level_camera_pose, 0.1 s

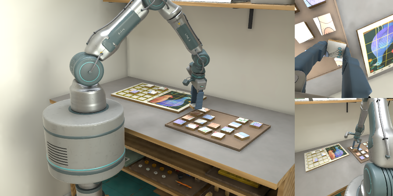R 238 577 1594, -5 98 19, -24 -20 95, 46. Base. Camera 652, 0 33 94, 100 0 0
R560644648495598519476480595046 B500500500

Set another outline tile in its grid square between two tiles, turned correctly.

R554644664498598520488480597041
